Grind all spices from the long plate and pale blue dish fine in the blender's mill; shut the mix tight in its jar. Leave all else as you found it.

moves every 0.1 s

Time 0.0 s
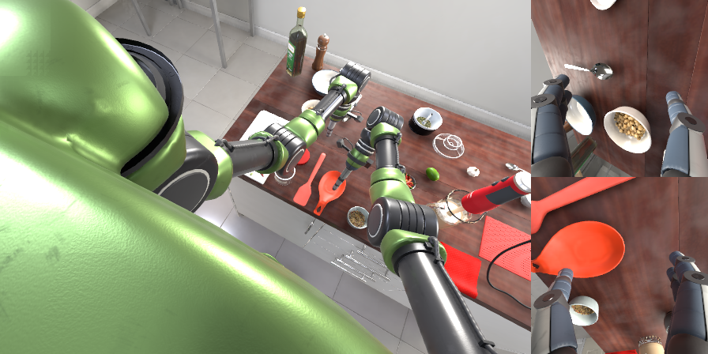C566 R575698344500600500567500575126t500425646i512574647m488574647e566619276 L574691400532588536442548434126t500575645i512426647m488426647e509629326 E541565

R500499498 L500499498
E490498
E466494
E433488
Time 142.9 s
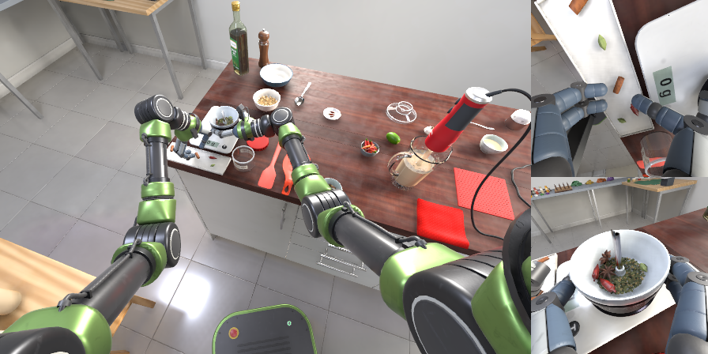C556 R466659417430535562566500575099t500443645i512559647m488558646e538632312 L442665388500600500572500569029t500524630i512477631m488478630e438636293 E491556

hold
hold
hold
hold
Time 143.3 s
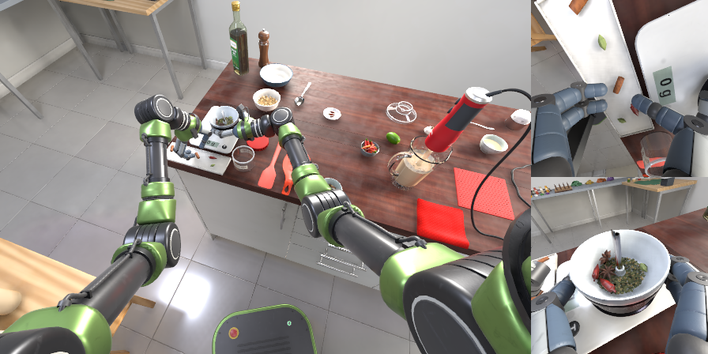C556 R466659417430535562566500575099t500443645i512559647m488558646e538632312 L442665388500600500572500569029t500524630i512477631m488478630e438636293 E491556

hold
hold
hold
hold
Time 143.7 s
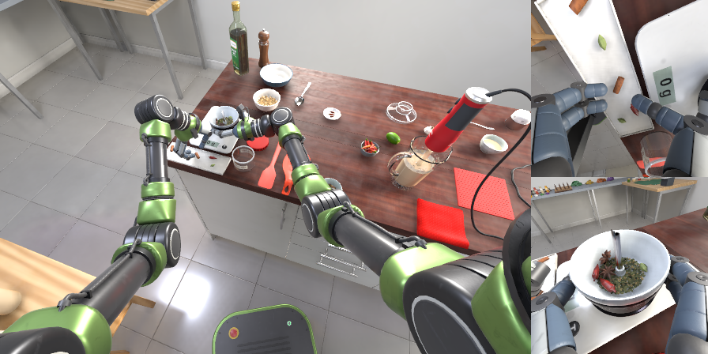C556 R466659417430535562566499575099t500443645i512559647m488558646e538632312 L442665388500600500572500569029t500524630i512477631m488478630e438636293 E491556

L483496506497498504500t500498500i500502500m500501500
L466494514493496507500t500498499i500501500
L457497518492496509500t500496498i500503499m500503499
L461502516492496508500t500499500i500501500m500501500
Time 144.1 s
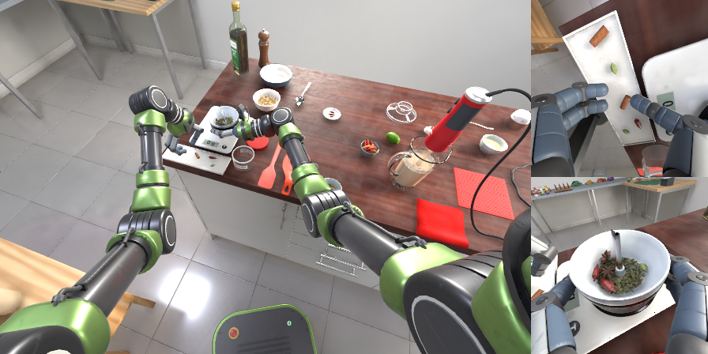C556 R466659417430535562566500575099t500443645i512559647m488558646e538632312 L432664392493600493569509571025t500521628i512479630m488479630e436631299 E491556

L474504509
Lt500501501
hold
Lt500501500
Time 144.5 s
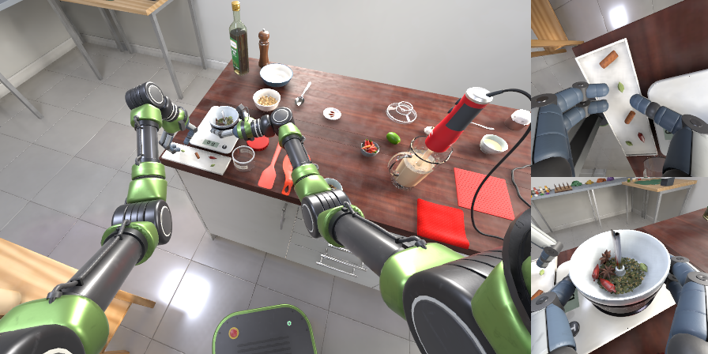C556 R466659417430535562566499575099t500443645i512559647m488558646e539632311 L427665394490599490568514572025t500521629i512479630m488479630e434627303 E491556

hold
hold
hold
hold
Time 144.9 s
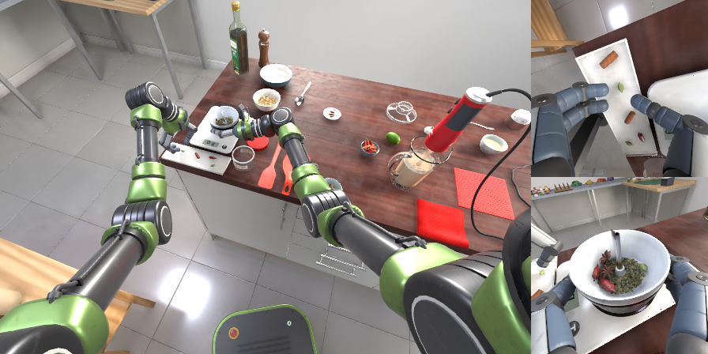C556 R466659417430535562566500575099t500443645i512559647m488558646e538632312 L427665394490599490568514572026t500522629i512479630m488479630e434627303 E491556

L497506500500505500500t500498500i500502500m500502500
L493513500500510500500t500495500i500505500m500505500
L492517500500510500500
L494516500500507500500t500498500i500502500m500501500
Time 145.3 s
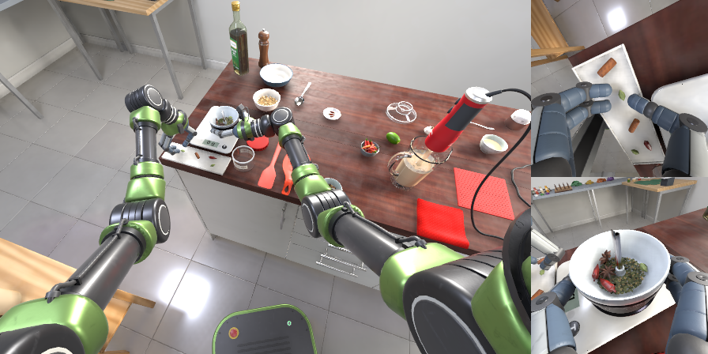C556 R466659417430535562566499575099t500443645i512559647m488558646e538632312 L425669394489599490574514566018t500518629i512483630m488483630e433626303 E491556

L497511499t500498499i500502499m500501499
Lt500498500i500502500m500501500
L501501498t500498499i500501500
Lt500497498i500502499m500503499
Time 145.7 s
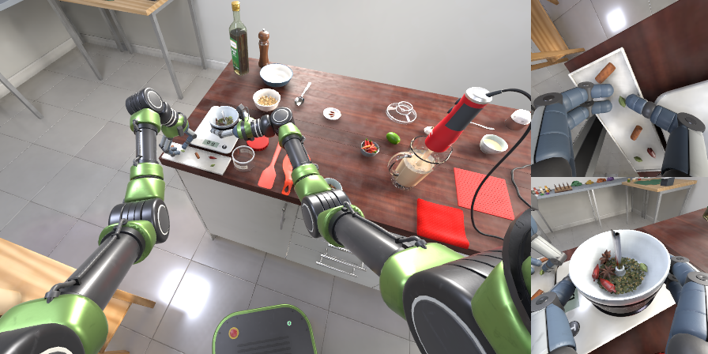C556 R466659417430535562566499575099t500443645i512559647m488558646e538632312 L425671394489599491575514565015t500516629i512484630m488484630e433626303 E491556

Lt500496498i500504499m500504499
Li500503499
Lt500502502i500499501m500499501
Lt500499502i500503501m500503501
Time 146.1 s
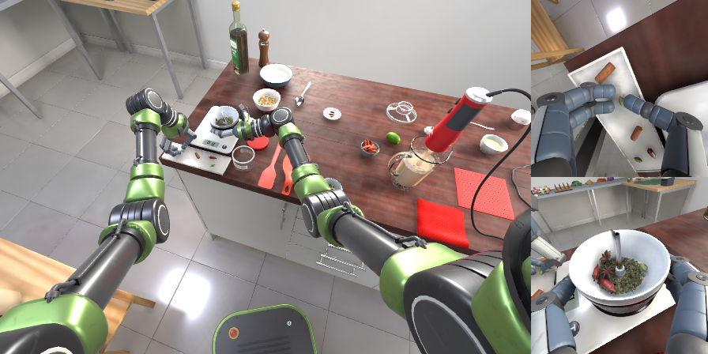C556 R466659417430535562566500575099t500443645i512559647m488558646e538632311 L425672394489599491575514565009t500513627i512487629m488487629e433626303 E491556

L501499499t500498502m500503501
L501500498i500504501m500504501
L501501498t500496501i500505500m500505500
L501502498t500496501i500505500m500505500
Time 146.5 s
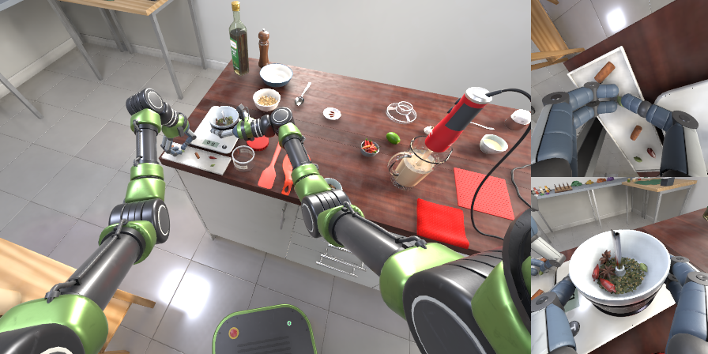C556 R466659417430535562566500575099t500443645i512559647m488558646e538632312 L425672394489599491575514565002t500510629i512491631m488491631e433626303 E491556

Lt500496501i500505500m500505500
L500502498t500496501i500504500m500504500
Lt500500499i500500499m500501499
Lt500499498i500501498m500502497
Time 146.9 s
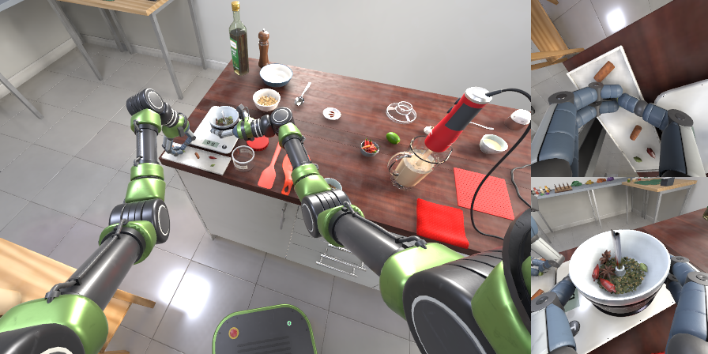C556 R466659417430535562566499575099t500443645i512559647m488558646e538632312 L425672394489599491575514565000t500507629i512495630m488493631e433627303 E491556

hold
Lt500497499i500502499m500504498
hold
hold
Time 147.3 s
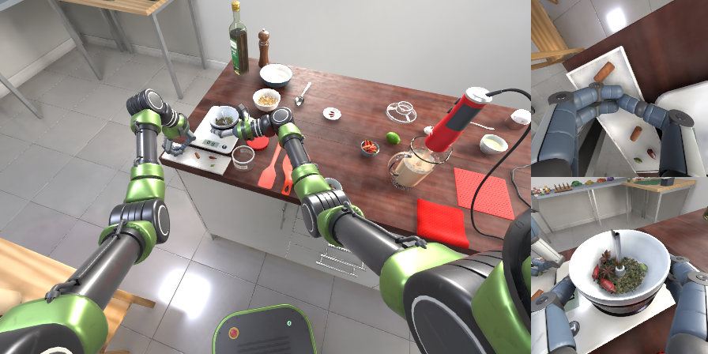C556 R466659417430535562566499575099t500443645i512559647m488558646e538632312 L425672394489599491575514565000t500506628i512496629m488493630e433627303 E491556

hold
hold
L500499499
L500488499
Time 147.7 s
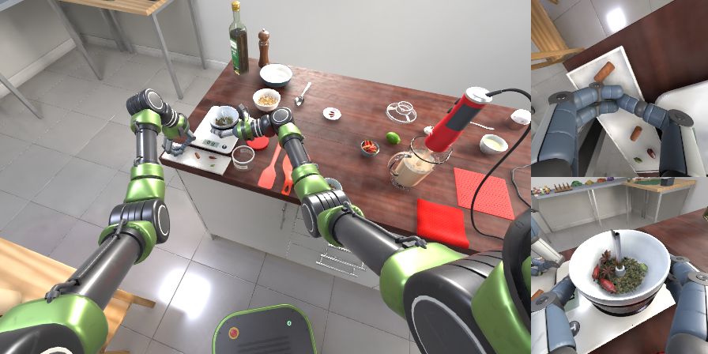C556 R466659417430535562566499575099t500443645i512559647m488558646e538632312 L425672394489599491575514565000t500506628i512496629m488493631e433627303 E491556

L503475500
L515463503m500504498
L530459508t500500501i500500501m500503499
L544459512
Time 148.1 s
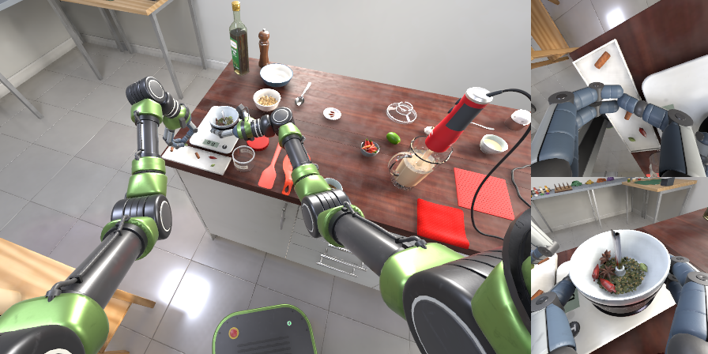C556 R466659417430535562566499575099t500443645i512559647m488558646e539632312 L430662396489599491575514565000t500506628i512495630m488494630e435625305 E491556

L553461515
L557464517t500499500
L558467518t500498499i500501499m500502499
L556475520i500502499
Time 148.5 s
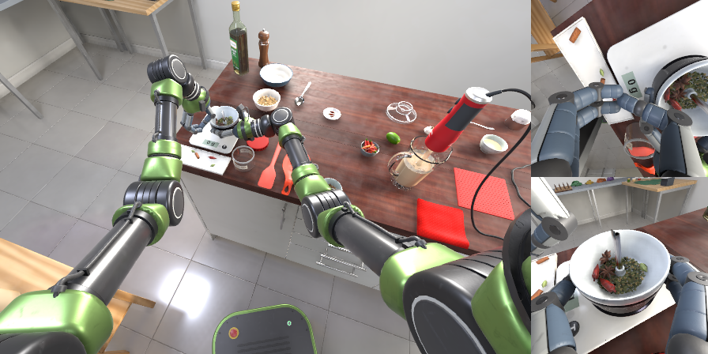C556 R466659417430535562566500575099t500443645i512559647m488558646e538632311 L448650402489599491575515565000t500506629i512495630m488495630e442618311 E491556

L553484521t500498499m500503499
L550495523t500498499i500502499
L545502523t500499500i500501500m500501500
L532504516
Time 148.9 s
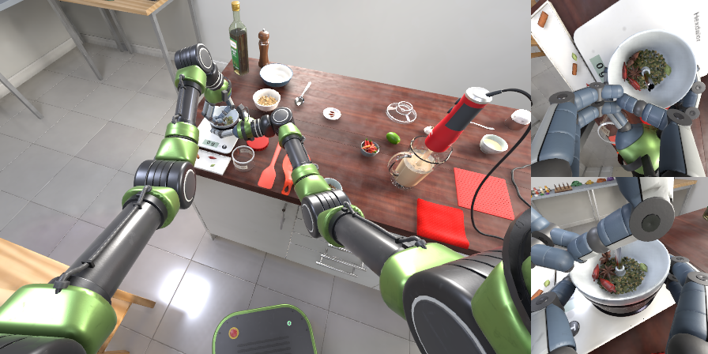C556 R466659417430535562566500575099t500443645i512559647m488558646e538632311 L464649409489599490575515565000t500506629i512496630m488496630e450608317 E491556

L517502508
hold
hold
hold
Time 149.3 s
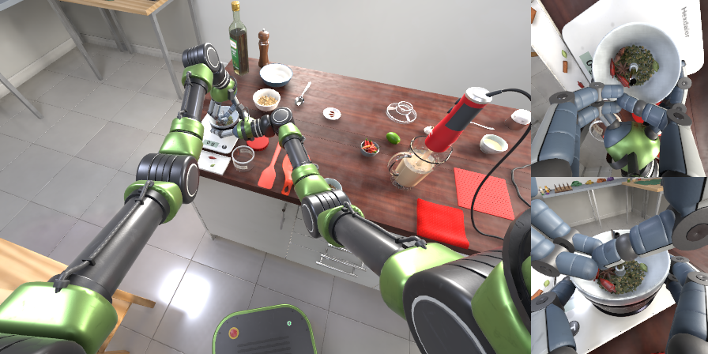C556 R466659417430535562566500575099t500443645i512559647m488558646e538632311 L467649411489599491575515565000t500506629i512496630m488496630e452605319 E491556

hold
hold
hold
hold
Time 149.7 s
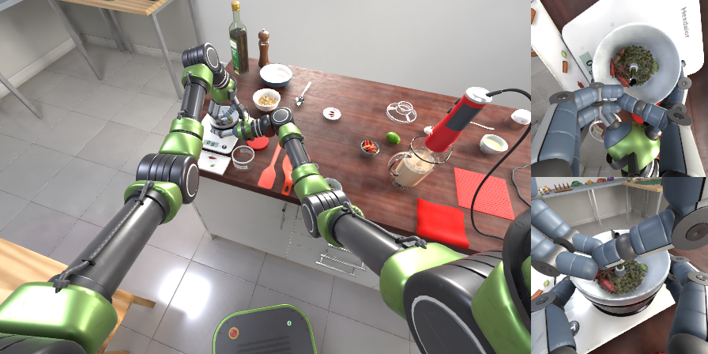C556 R466659417430535562566500575099t500443645i512559647m488558646e538632311 L467649411489599491575514565000t500506629i512496630m488496630e452605319 E491556

hold
L497498496
L483495489501499500500t500501500i500499500m500499500
L466491482501497500500t500508500i500492500m500492500
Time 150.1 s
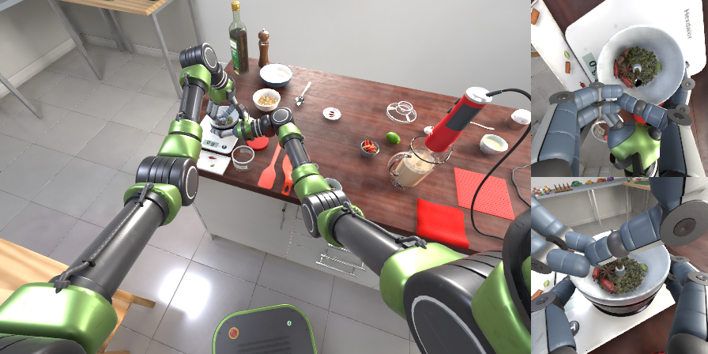C556 R466659417430535562566500575099t500443645i512559647m488558646e538632311 L464648409489599491574514565000t500506629i512495630m488495630e451606318 E491556

L452488480503493500500t500515501i500489500m500489500
L446486482504488501500t500516500i500484500m500484500
L444485486506484502500t500511500
L444486489506481502500
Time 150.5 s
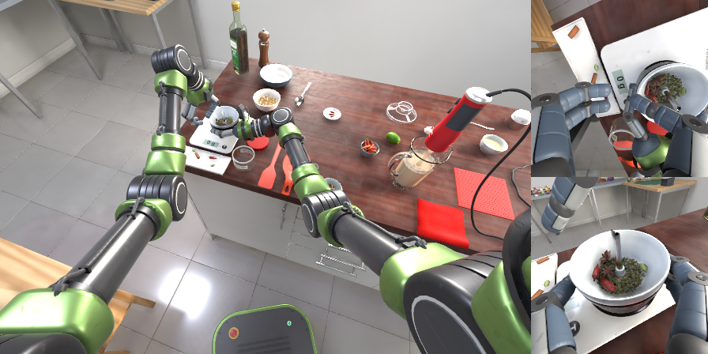C556 R466659417430535562566499575099t500443645i512559647m488558646e538632311 L447644405489599495565511575025t500522629i512480630m488480630e444615313 E491556

L446495489506481502500
L449507488506481502500
L452522487507482502500m500499500
L454533486507483502500
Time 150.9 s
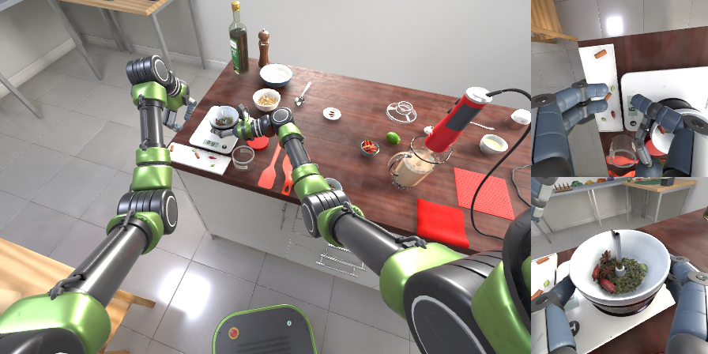C556 R466659417430535562566500575099t500443645i512559647m488558646e538632311 L430647402488599500548506588028t500523629i512478630m488478630e438622307 E491556

L456540485507484502500
L458542484506484502500
L465542486505487502500
L474539489504490501500
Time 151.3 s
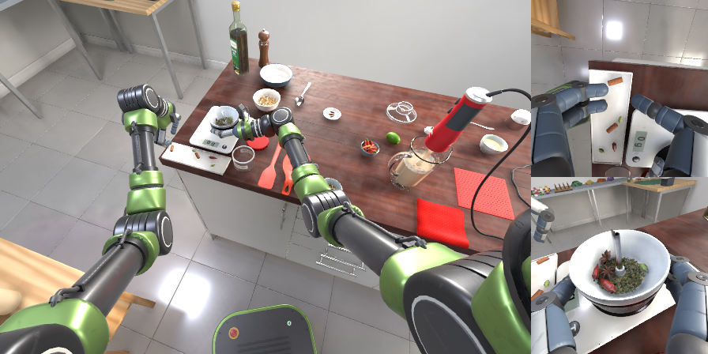C556 R466659417430535562566499575099t500443645i512559647m488558646e539632312 L419659398487599503534501594028t500523629i512478630m488478630e434631298 E491556

L485528493
L493515496
hold
hold
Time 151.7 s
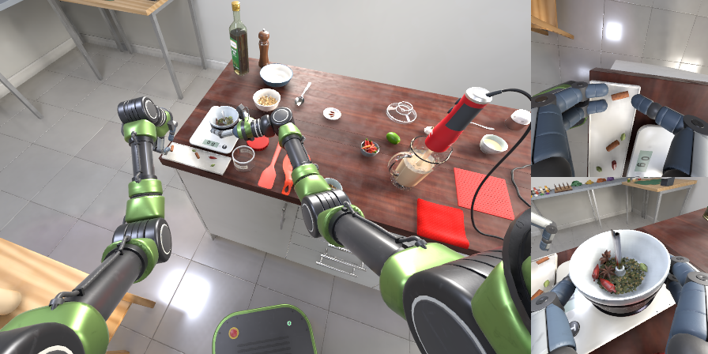C556 R466659417430535562566499575099t500443645i512559647m488558646e538632312 L414666397486599505529499596028t500523629i512478630m488478630e433634295 E491556

hold
hold
hold
L501505499
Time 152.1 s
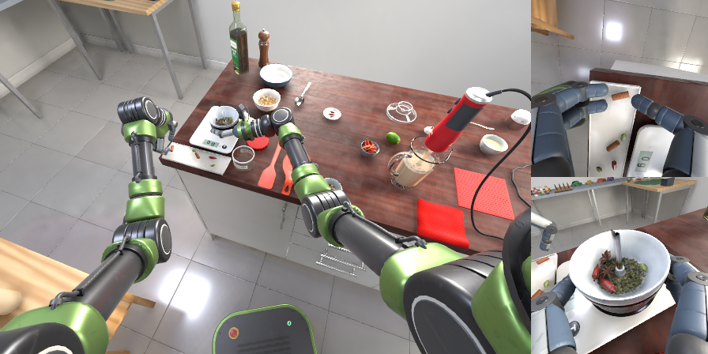C556 R466659417430535562566499575099t500443645i512559647m488558646e538632312 L414666397486599505529499596028t500523629i512478630m488478630e433634295 E491556

L500511499499499501500
L500514499
L500512499
hold
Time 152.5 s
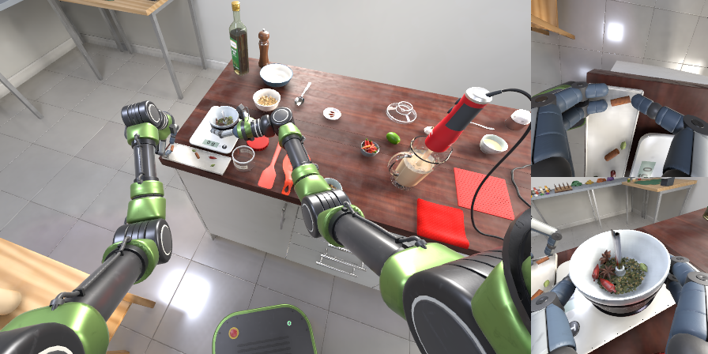C556 R466659417430535562566499575099t500443645i512559647m488558646e538632312 L414671397485599504528501596028t500523629i512478630m488478630e433635294 E491556

L501503499
hold
hold
hold
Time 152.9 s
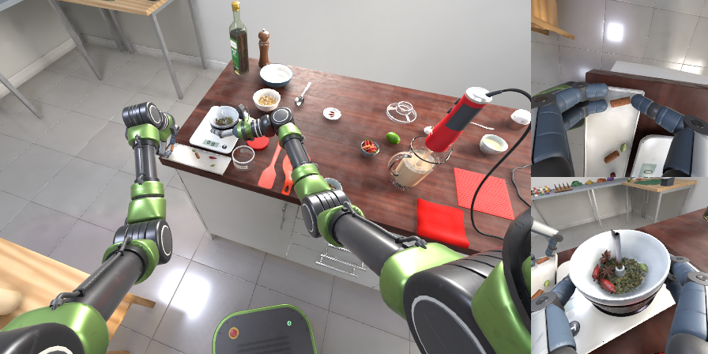C556 R466659417430535562566499575099t500443645i512559647m488558646e538632312 L414671397485599504528500596028t500523629i512478630m488478630e434635294 E491556

hold
hold
L501500499t500496501i500505500m500505500
L502500499
